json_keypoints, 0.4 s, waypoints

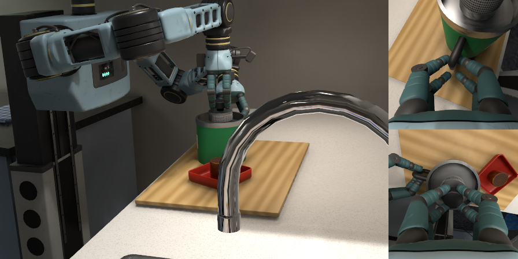R 410 4 165, 0 0 -100, 24 -97 0, 10, tips 20 -13 130, 19 14 130, -19 13 130, -19 -14 130. L 411 113 76, 23 -61 -76, -94 -35 0, 8, tips 18 12 131, 19 -12 131, -19 -12 131, -19 12 131. Camera 789 -1295 473, -32 91 -27, 95 32 -4
{"right": {"points": [409.6, 4.4, 285.3, 406.3, 19.1, 165.3, 413.4, -10.3, 165.3], "thumb": [19.8, -12.6, 129.5], "index": [18.6, 13.8, 129.9], "middle": [-18.6, 13.4, 130.1], "ring": [-18.6, -13.8, 130.3]}, "left": {"points": [384.3, 185.9, 167.1, 398.3, 108.5, 75.5, 424.5, 118.2, 75.5], "thumb": [18.2, 11.6, 130.9], "index": [18.6, -12.5, 131.2], "middle": [-18.6, -11.6, 130.9], "ring": [-18.6, 12.0, 130.7]}}

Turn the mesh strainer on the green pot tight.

{"right": {"points": [410.7, 2.4, 282.6, 418.1, 9.9, 162.7, 404.0, -4.3, 162.6], "thumb": [18.2, 7.1, 119.1], "index": [18.6, -15.6, 112.5], "middle": [-18.6, -17.6, 111.4], "ring": [-18.6, 18.1, 111.4]}, "left": {"points": [384.9, 185.2, 167.2, 399.0, 107.9, 75.4, 424.7, 117.4, 75.5], "index": [18.6, -12.1, 131.0], "middle": [-18.6, -12.2, 130.8], "ring": [-18.6, 11.3, 130.9]}}
